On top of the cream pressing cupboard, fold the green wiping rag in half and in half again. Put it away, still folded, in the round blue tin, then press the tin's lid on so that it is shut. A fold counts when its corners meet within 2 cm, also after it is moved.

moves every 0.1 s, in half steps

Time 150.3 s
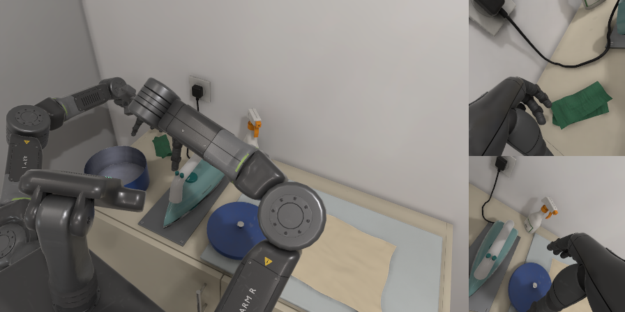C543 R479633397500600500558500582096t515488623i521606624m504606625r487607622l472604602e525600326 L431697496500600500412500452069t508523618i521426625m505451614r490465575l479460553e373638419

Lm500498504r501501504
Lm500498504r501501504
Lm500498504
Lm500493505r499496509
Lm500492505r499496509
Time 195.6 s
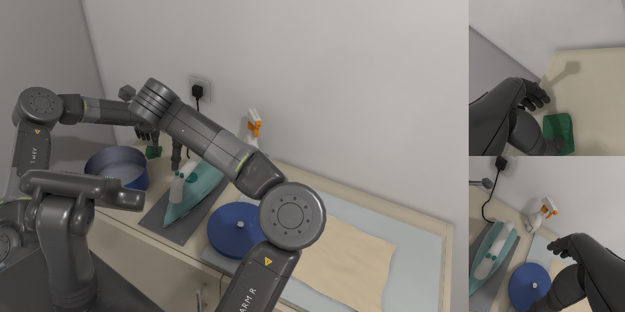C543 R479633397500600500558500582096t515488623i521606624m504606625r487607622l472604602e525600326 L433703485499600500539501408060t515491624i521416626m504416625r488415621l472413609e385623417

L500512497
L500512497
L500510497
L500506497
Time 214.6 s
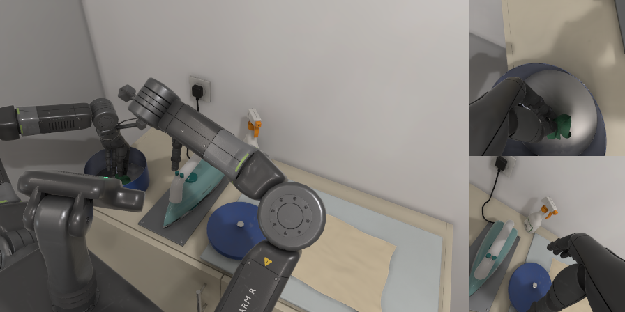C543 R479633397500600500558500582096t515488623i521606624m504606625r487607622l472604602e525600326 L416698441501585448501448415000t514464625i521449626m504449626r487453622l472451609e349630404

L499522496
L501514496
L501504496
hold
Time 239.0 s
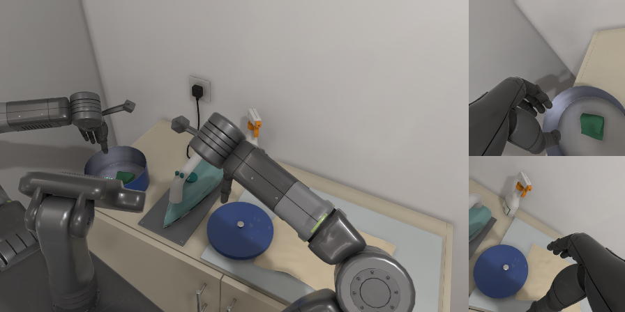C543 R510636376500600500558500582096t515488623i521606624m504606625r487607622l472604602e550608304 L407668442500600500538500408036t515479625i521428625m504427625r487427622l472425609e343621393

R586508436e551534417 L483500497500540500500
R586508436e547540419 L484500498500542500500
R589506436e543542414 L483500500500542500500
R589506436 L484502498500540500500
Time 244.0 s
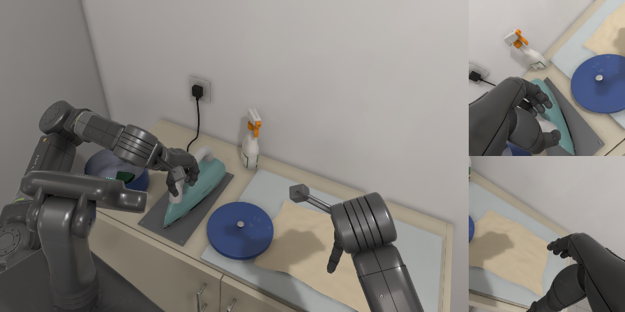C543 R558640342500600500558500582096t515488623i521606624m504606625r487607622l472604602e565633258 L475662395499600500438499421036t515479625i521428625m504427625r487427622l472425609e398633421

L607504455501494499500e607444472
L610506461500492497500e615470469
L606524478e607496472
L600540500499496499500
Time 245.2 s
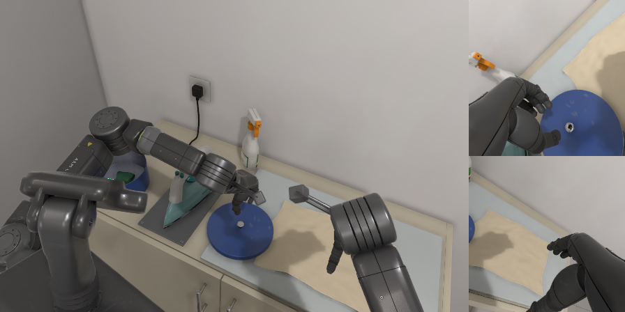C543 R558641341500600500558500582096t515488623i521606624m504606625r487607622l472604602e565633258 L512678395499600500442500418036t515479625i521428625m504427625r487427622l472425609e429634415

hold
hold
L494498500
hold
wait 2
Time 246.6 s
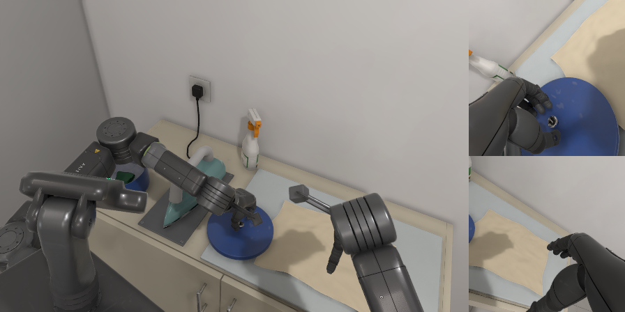C543 R558641341500600500558500582096t515488623i521606624m504606625r487607622l472604602e565633258 L512696395499600500442500418036t515479625i521428625m504427625r487427622l472425609e430643416

L497528500
L496524499499500499500
L497516500
hold
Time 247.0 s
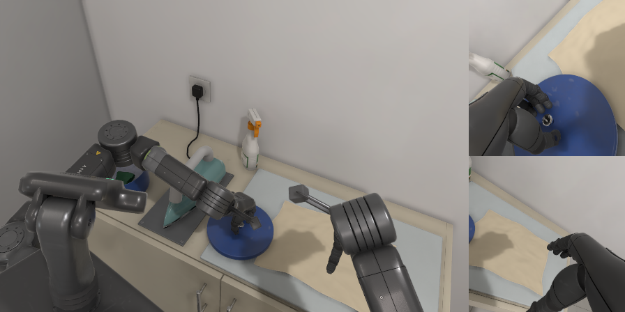C543 R558640341500600500558500582096t515488623i521606624m504606625r487607622l472604602e565633258 L512700395500600500442500418036t515479624i521428625m504427625r487427622l472425609e430646417

hold
hold
hold
L496508499
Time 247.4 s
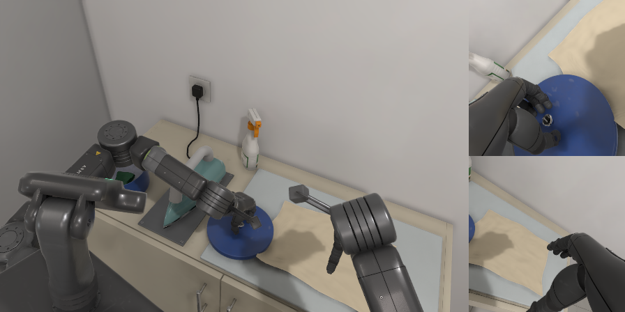C543 R558641341500600500558500582096t515488623i521606624m504606625r487607622l472604602e565633258 L512700395500600500442500418036t515479624i521428625m504428625r487427622l472425609e430646417

hold
hold
Lt501499500
hold
hold
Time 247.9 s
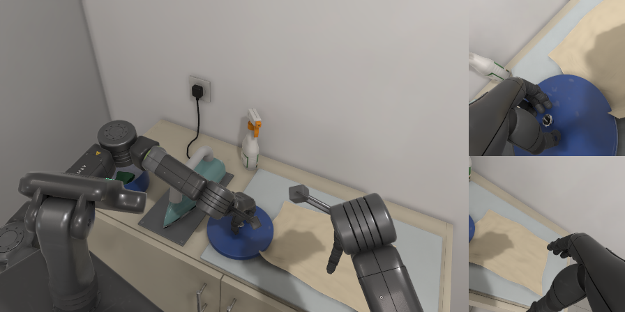C543 R558641341500600500558500582096t515488623i521606624m504606625r487607622l472604602e565633258 L512700395500600500442500418036t515479624i521428625m504427625r487427622l472425609e430646417

hold
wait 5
L497504500t501497500i500502500m500502500r500504500l500503500
L497500500t500495500i500505500m500505500r500506500l500505500
Ll500505500
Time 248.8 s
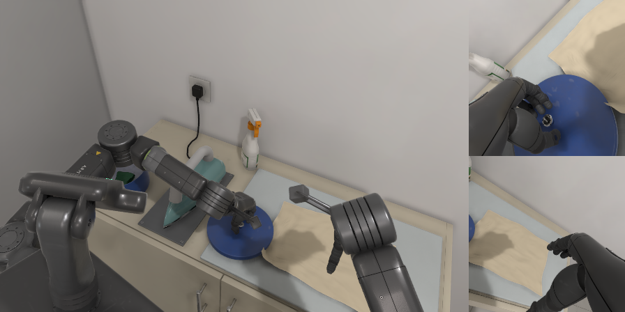C543 R558641341500600500558500582096t515488623i521606624m504606625r487607622l472604602e565633258 L512699395500600500442500418032t515477624i521429625m504431625r487432622l472429609e430646417

Lt500495500i500505500m500505500r500506500l500505500
Lt500496500i500505500m500505500r500506500l500505500
L494498497t500496500i500506500m500505500r500506500l500505500
L494490497t500496500i500506500m500505500r500506500l500505500
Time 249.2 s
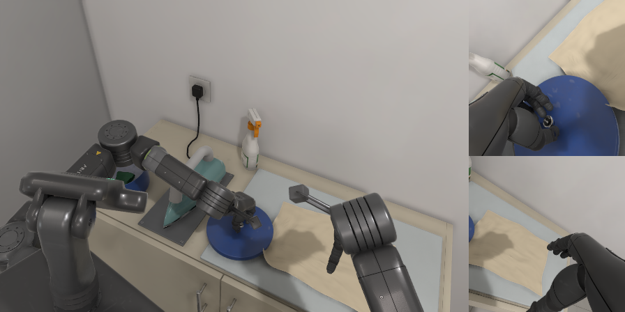C543 R558641341500600500558500582096t515488623i521606624m504606625r487607622l472604602e565633258 L512699395500600500442500418022t515472624i521433626m504436625r487438622l472435609e430646417

L496478499t500495500i500507499m500505500r500506500l500505500
L497462500t500495500i500506500m500505500r500506500l500505500
L499454501t500495500i500506500m500505500r500506500l500505500
L497456500t500495500i500505500m500505500r500506500l500505500
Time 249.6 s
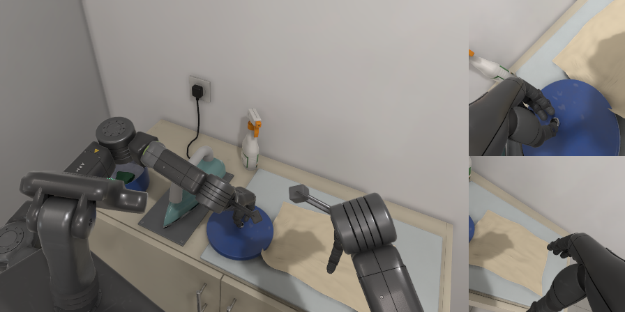C543 R558641341500600500558500582096t515488623i521606624m504606625r487607622l472604602e565633258 L512694395500600500442500418011t515467625i521440626m504442625r487445622l472440609e429643417

L497466500t500495500i500506500m500505500l500505500e501480496
L497480500t500495500i500506500m500505500l500505500e500484497
Lt500495500i500506500m500505500
Lt500495500
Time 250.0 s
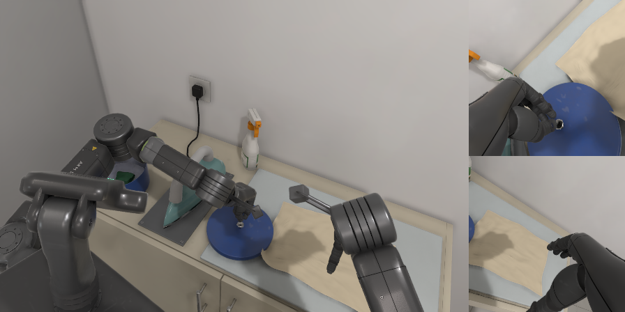C543 R558641341500600500558500582096t515488623i521606624m504606625r487607622l472604602e565633258 L512690395500600500442500418000t515461625i521448626m504448625r487449622l472446609e429640416

Lt500497499i500503499m500501500l501501500
Lt501490497i499507498m500503499
R496506504500496500500t500505501i500495501m500494500r500495500l500496502 Lt501493497i499504498m500500499r500498500l500499500
R491518511500490500500t500511501i500489501m500489500r500489500l500492504 Lt500504499i500492501m500491500r500492500l499493501
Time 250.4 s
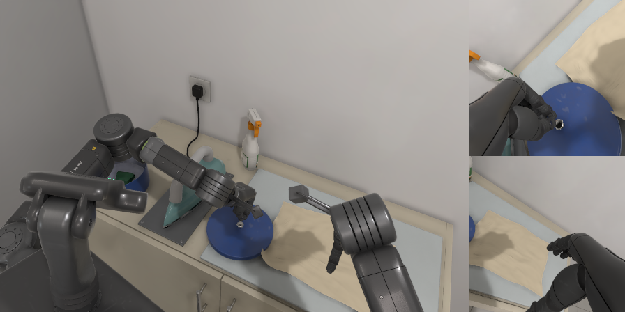C543 R558641342500600500557500582096t515489623i521604625m504605625r487606622l472603603e565633258 L512690395500600500442500418000t515458624i521449626m504450625r487449622l473447609e429640416

R484540521500482500500t500511501i500488501m500488500r500488500l500492504 Lt500517500i500484500m500483501r500480501l499483501
R478562532500474500500t500512500i500488500m500488500r500488500 Lt500519501i500480501m500480501r501484500l500481500
R474578542500466500500t500512500i500489500m500488500r500488500l501494503 Lt500516501i500484499m500486500r501491499l501486499
R472588546500460500500t500512500i500489500m500488500r500488500l501490503 Li500491498r500494499l501493499
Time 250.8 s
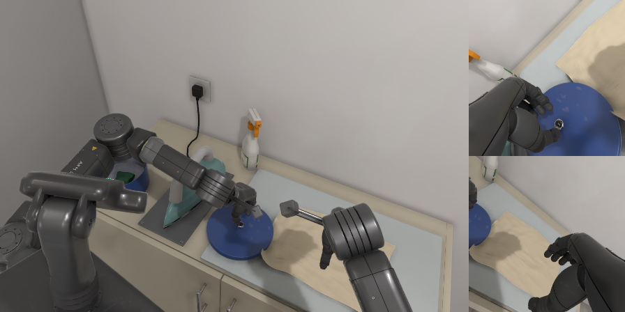C543 R554654348500600500541500591066t515506624i521587626m504587625r488588622l472594608e566637258 L512690395500600500442500418032t515477625i521430626m504429625r488432622l472427609e429640416

R471592548500458500500t500513500i500489500m500488500r500488500l500486502 Li500496499
R468592548500458500500t500512500i500488500m500488500r500488500l500485501e506522509 Lm500499500
R467592549501458499500t500510500i500488500m500488500r500488500l500489500e510520516 L497504497
R468594550503458500500t500509500i500487500m500488500r500488500l500489500 L497516497
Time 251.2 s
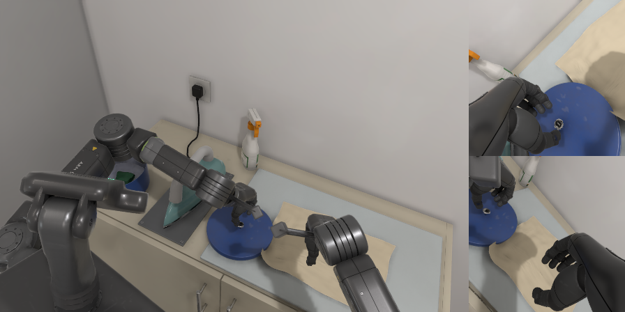C543 R549671358500600499514500599038t515520624i521572626m504573625r488573622l473576609e568642261 L512690395500600500442500418036t515479625i521428625m504428625r487427622l472425609e429640416

R472596546501460501500t500509500i500494500m500493500r500495500l500489500 L497528497
R475596541501464501500t500509500i500494500m500495500r500495500l500496500 L497528500
R480590528500472500500t500503500m500496500r500496500l500496500 L496526499
R486578517i500498500m500499500 L496522499
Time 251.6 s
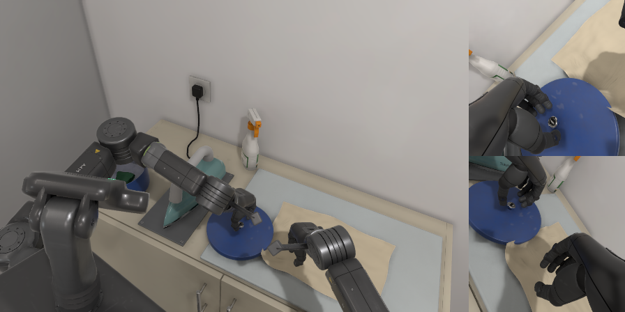C543 R545690365500600499492501600023t515528625i521565626m504565625r488566622l472569609e569648266 L512696395500600500442500418036t515479625i521428625m504428625r487427622l472425609e430643417

R493560507t500506498i500495499m500497499 L497522497
R497544503t500502500i500499500m500499500 L499520499
R497534500t500504499i500498499m500498499 L499516499
R497530500t500499501i500502500m500500501
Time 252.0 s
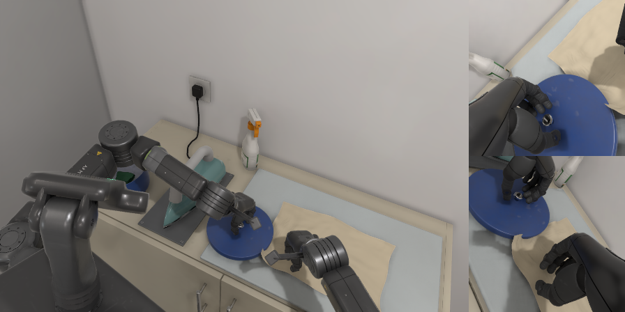C543 R544699365500600500492500600018t515531624i521562625m504564625r488565622l472567609e570651267 L512699395500600500442500418036t515479625i521428625m504428625r487427622l472425609e430646417

R497522500
R497512500m500501500
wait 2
Li501500500
hold
Lt500499499
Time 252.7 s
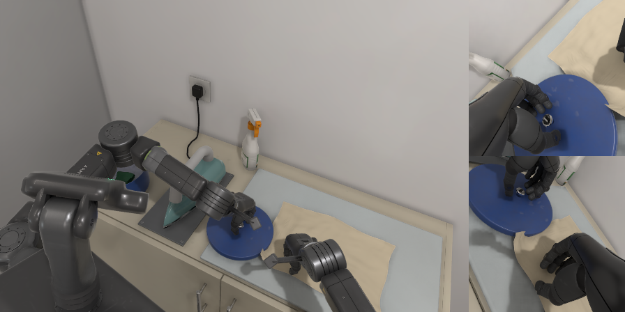C543 R544701366500600500492500600020t515530625i521564625m504565625r488565622l472567609e570652267 L512699395500600500443500418035t515479624i521428625m504428625r487427622l472425609e430646417

R497496500
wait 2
R497496500 Lt500501501
hold
Li500499500
R497498500 Lt500498500i500502500m500503500r500503500l500503500
R497504500 L497502500t500495500i500505500m500505500r500505500l500505500
R497510500 Lr500505500
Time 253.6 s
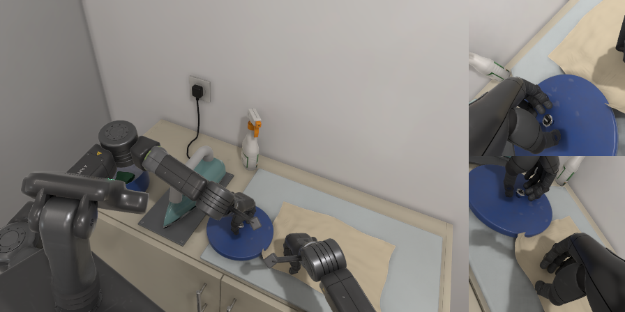C543 R544701366500600500492500600020t515530625i521564625m504565625r488565622l472567609e570652267 L512699395500600500442500418033t515478625i521429625m504430625r487430622l472428609e430646417

R497514500 Lt500495500i500505500m500505500r500505500l500505500
R497514500 Lt500494500i500505500m500505500r500505500l500505500
R497510500 L497502500t500494500i500505500m500505500r500505500l500505500
R500508500 Lt500493500i500506500m500505500r500505500l500505500
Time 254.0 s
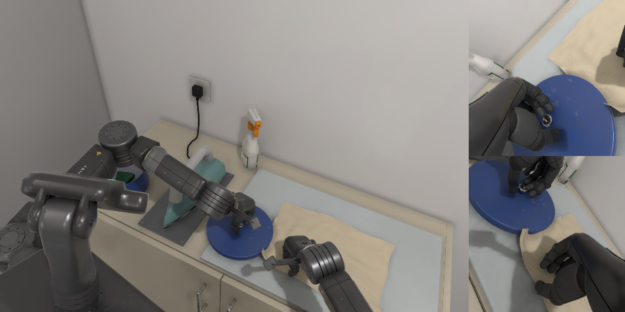C543 R544704366500600500492500600020t515530625i521564625m504565625r488565622l472567609e570653267 L512699395500600499442499418024t514475625i521435626m504436625r487436622l472434609e430646417

R500506500 Lt501492499i500506500m500505500r500505500l500505500
L499502501t501491499i500506500m500500499r500505500l500505500
R499504499 L499502501t500491499i500506500m500500499r500506500l500506500
R499502499 Li500506500r500506500l500506500
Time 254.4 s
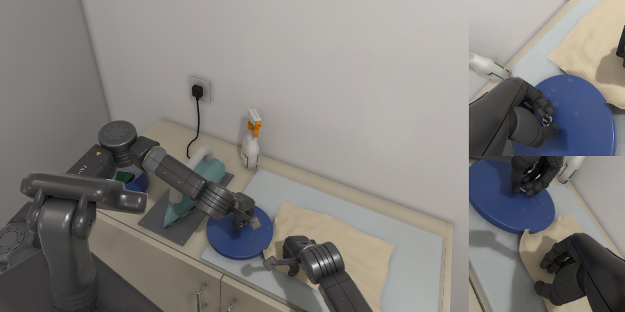C543 R544704366500600500492500600020t515529625i521564625m504565625r488565622l472567609e570653267 L512699395500600499442500418014t515468625i521441626m504437625r487442622l472440609e430646417

Lt500499499i500507499r500506500l501506500
Lt500499499i500508499r500505500l501505500
Lt501489497i499506497m500502499r500501500l501500500
Lt501481495i499508497m500504499r500499500
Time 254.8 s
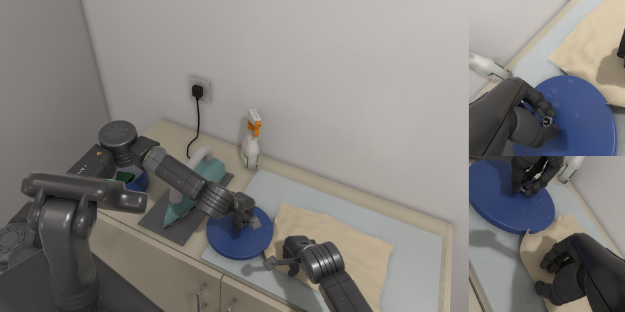C543 R544704366500600500492500600020t515529625i521564625m504565625r488565622l472567609e570653267 L512699395500600500443500418013t515469625i522444626m504437625r487448622l473446609e430646417

Lt502475491i499510495m500505498l500498500
Rt499499499 Lt502477492
Li499512495m501506498
Lt502480493
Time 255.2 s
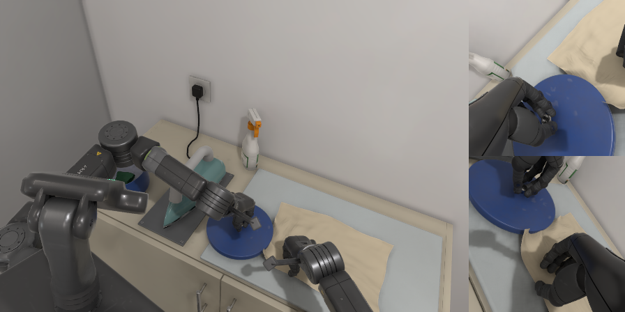C543 R544704366500600500492500600020t515529624i521564625m504564625r488565622l472567609e570654267 L512699395500600500442500418009t515465624i522444625m504437625r487447622l473444609e430646417

Rt500499500i500501500m500501500l500499500
Rt501505500i500498500m500499500r500495500l500495500
Rt501512497i500495498m500497499
Rt502519495i500491498m500495499
Rt501514496r500498500l500498500
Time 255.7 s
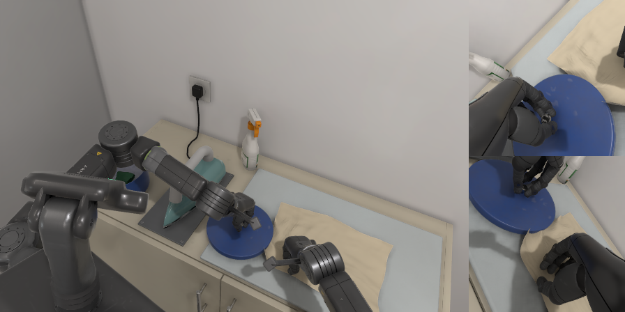C543 R544704366500600500492500600007t516539621i521559624m504562624r488560622l472562609e570654267 L512699395500600500442500418009t515465624i522444625m504437625r487447622l473444609e430646417

Rt499490503i500505502m500502501r500501500l500501500
Rr500505500l500505500
Rm500505502
Ri500506501 Li498511496m500507497
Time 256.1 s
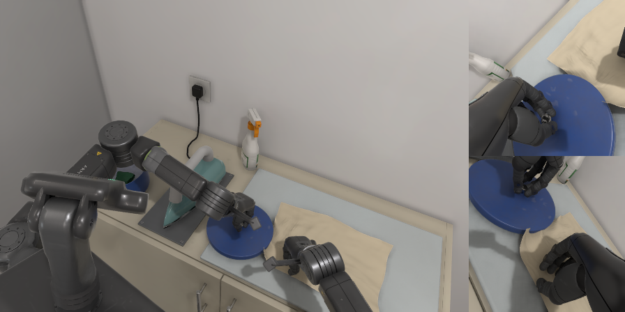C543 R544704366500600500492500600014t515533624i521561625m504563625r488563622l472566609e570654267 L512699395500600500442500418009t515465624i522444625m504437625r487447622l473444609e430646417

Rt500495501i500506501
Rt500495501m500503501
hold
Rt500495501i500504501 L496498501
L496496501
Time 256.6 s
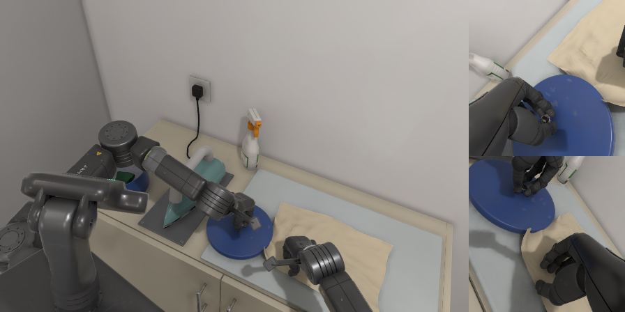C543 R544704366500600500492500600019t515530624i521564625m504565625r488565622l472567609e570654267 L512699395500600499442500418009t514465624i521445625m504437625r487447622l473444609e430646417

Rt500495501 L497494500
R499502499 L497490500t502486496i500507498
R501502496 L497490500
R503502492t500495501m499502501 L497490500
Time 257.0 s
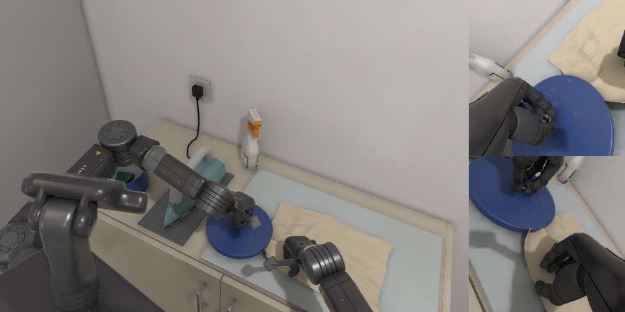C543 R544704365500600500492500600021t515529624i521565625m504565625r488565622l472567609e570654267 L512699395500600500442500418009t515465625i522445626m504437625r487447622l473444609e430646417

R507502487i501503501
R510502485
R512502483500500500500m500500501
R512504483t500502500i499498500m500499500
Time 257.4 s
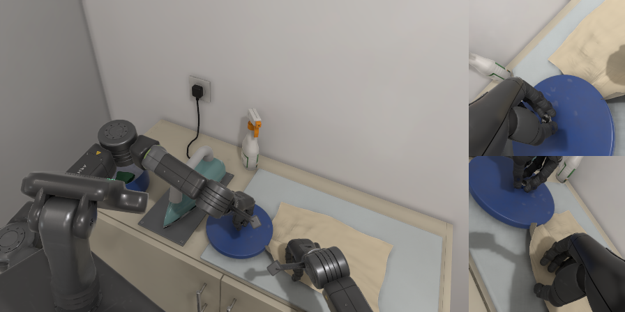C543 R546704363500600501491499600028t515526625i522569627m504567626r488565622l472567609e569654264 L512698395500600500442500418009t515465625i522445626m504437625r487447622l473444609e430645417

R510504485t500503499i499495499m501498499
R509504486i499496499m500497499
R506502489t500502499m500496499 Lt502484495i499508497
R504502493t500501500m500497499 Lt502485495
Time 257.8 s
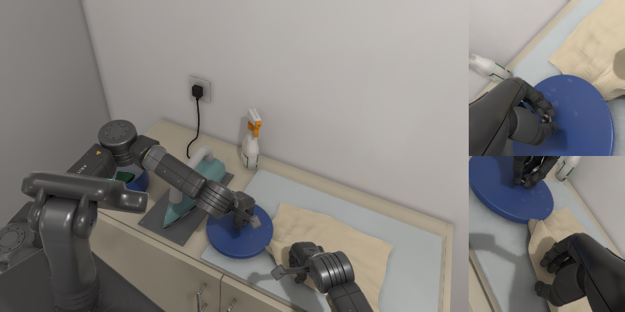C543 R548704361500600501491499600022t515529624i521567626m504564625r488565622l472567609e569654261 L512698395500600500442500418009t515465625i522445626m504437625r487447622l473444609e430645417

R501502496i499496499m500499500 Lt502483494i499509497
Ri500495499 Lt502481493i498510496m501508496
Lt502480493
Ri500495499
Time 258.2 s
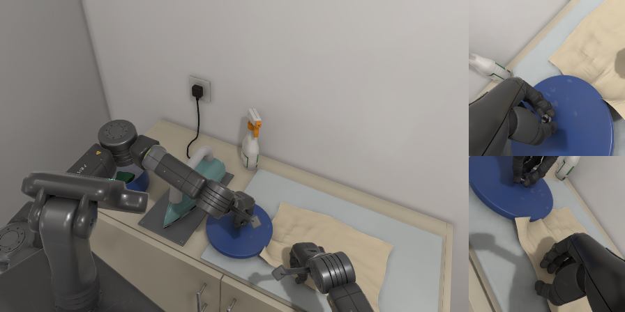C543 R548704361500600500492499600020t516530624i521565625m504564625r488565622l472567609e569654261 L512698395500600500442500418008t515465625i521445626m504438625r487447622l473444609e430645417

Lt502486495i499507497m500507497
hold
R499502499t499499500i499499500
Ri500502500
Ri500503501m500501500
hold
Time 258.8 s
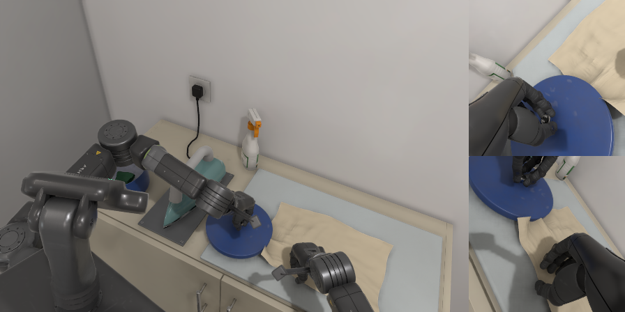C543 R548704361500600500492500600019t516530624i521563625m504564625r488565622l472567609e569654261 L512698395500600500442500418009t515465624i521444625m504438625r487447622l473444609e430645417

hold
R500504497i500501500
R502506493
R504506490
R507506487t499498501i500501500m500499500
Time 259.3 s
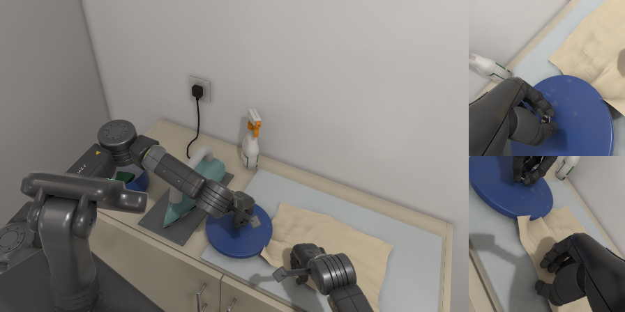C543 R549704360500600501491499600021t515530624i521565625m504566625r488565622l472567609e569654260 L512698395500600499442500418009t515465624i521444625m504438625r487447622l473444609e430645417

R509506486
R510506485
R510506487i500497500
R509506489t498496501
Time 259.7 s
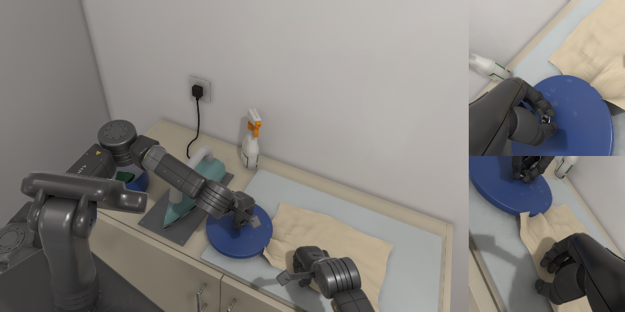C543 R550704358499600501491499600020t515531624i522567626m504564625r488565622l472567609e568654257 L512698395500600499442500418009t515465624i521444625m504438625r487447622l473444609e430645417

Ri499496499
R503506492t498496500i499495499
Ri499495499 Li500507498
Rt498495500 Lt502486496
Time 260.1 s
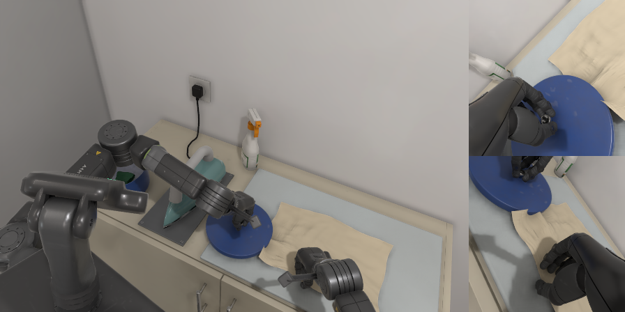C543 R551704358499600501492499600018t515531624i521563625m504564625r488565622l472567609e568654257 L512698395500600499442500418009t515465624i521444626m504438625r487447622l473444609e430645417

Rt498495501i500501500
hold
Rt499496501
Rt499495501
R499506499497500500500
R499508499496500499500
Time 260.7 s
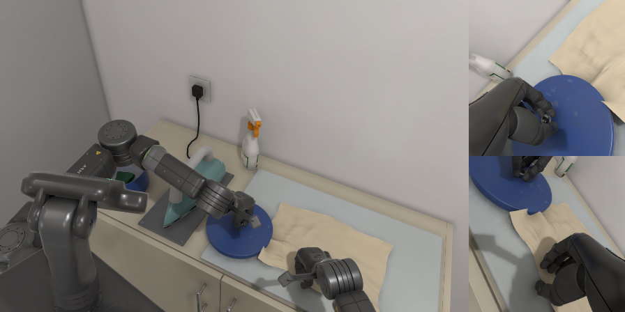C543 R551704358500600500492500600019t515530624i521564625m504564625r488565622l472567609e568654257 L512698395500600500442500418009t515465625i521445626m504438625r487447622l473444609e430645417

R499508499496500499500 L497496500
Rt499495501 L496496504
R500508497497500500500i500502501m500500501 L494494506
L491492506
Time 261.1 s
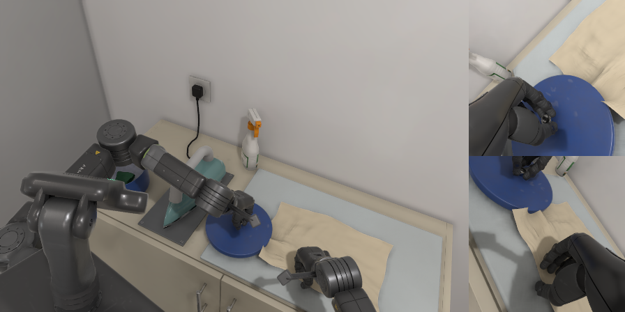C543 R551704358500600499491501600020t515528624i521563625m504564625r488565622l472567609e568654258 L511698395500600500442500418009t515465625i521445626m504438625r487447622l473444609e429645417

L490492507
R499508496 L489492508
Ri500503501 L490492510t502484495m500508497
Rt500498501 L490492510t502482493i499508497m500508496
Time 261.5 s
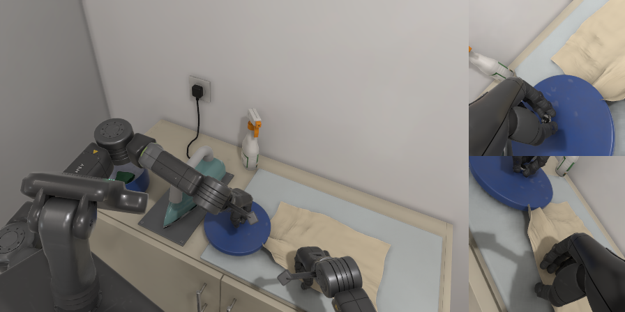C543 R551704358500600499491501600022t514527625i521563625m504564625r488565622l472567609e568654258 L510697396500600499442500418009t515465625i522445626m504438625r487447622l473444609e428645418

Rt500499500 L487492510t502480493i499509497m501509496
Rt501500500 L487492510
L489492508t502481493
Rt501502500i500501500 L493494507
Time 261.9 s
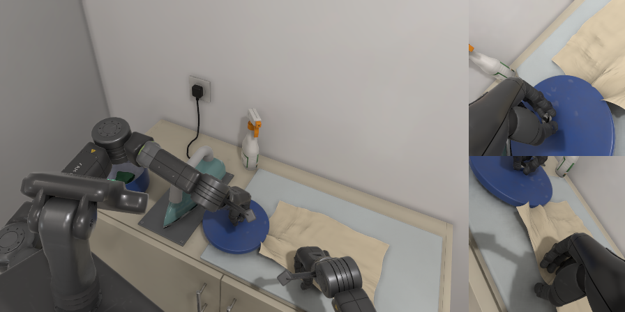C543 R551704358500600499491501600024t515526625i521566626m504565626r488565622l472567609e568654258 L509696397500600499442499419008t516465625i522444626m504438625r487447622l473444609e426645418

Rt500503500
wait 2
Rt500501499i500499500
Rt500501499m499499500
hold
Ri500498500
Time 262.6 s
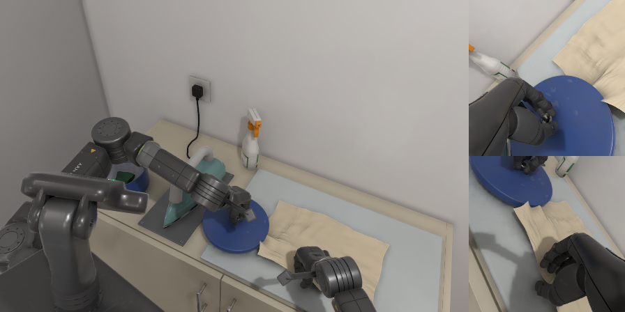C543 R551704358500600499491501600021t515529624i522566626m504565626r488565622l472567609e568654258 L509696397500600499442499418008t516465625i522444626m504438624r487447622l473444609e426645418

Ri500498499
Ri499497499
hold
Ri499496499
R500506497m501499499 L497498500t500481493
R499502499i499496499 L500500497
R499500499i499496500m501499500 L503504494
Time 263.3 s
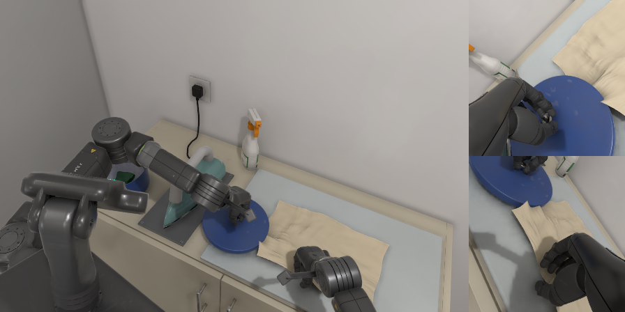C543 R551704358500600499491501600020t515529624i521566625m504564625r488565622l472567609e568654258 L509696397500600499442500418008t516465625i522444626m504438625r487447622l473444609e426645418

R499500499i499495499 L506508492
R493490498i499496500m500501501 L507510490
R487476498 L509510489t500484495i499508497
R477456500503500500500i500501500 L506510492t500487496i499506498m500507497e511500495
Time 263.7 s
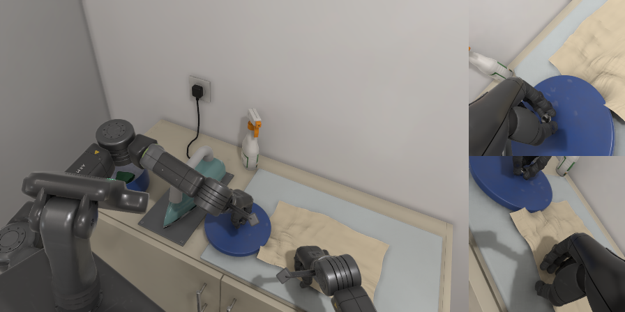C543 R550703358500600498491502600018t515529624i520561625m504564625r488565622l472567609e568654258 L511698396500600500442500418008t516465625i522444626m504438625r487447622l473444609e429646418

R472442500i501502500 L500510494
R470442498i501503500 L497506497t500486495
R473454498 L496506499t501484494i499507497m500508496
R483470500 Lt501482494i499508497m501509496
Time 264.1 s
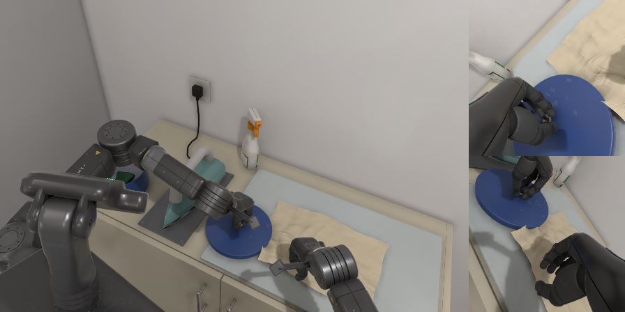C543 R545693358500600500491500600020t515530624i521564625m504564626r488565622l472567609e568651259 L511699395500600500443500418009t515465625i522444626m504438625r487447622l473444609e429646417

R492486500 Lt501481493i499509497
R497494500 Lm501509496r500501500l500501500
hold
hold
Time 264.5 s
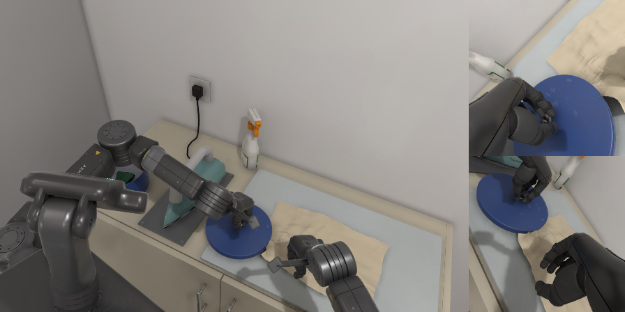C543 R544691358500600499491501600020t515530624i521564625m504564626r488565622l472567609e568651259 L511699395501600500443500418009t515465625i522445626m504438625r487447622l473445609e429646417

hold
hold
Rt509504500i500509502m500503501
Rt534518495i502532500m499517504r499511502l499503500
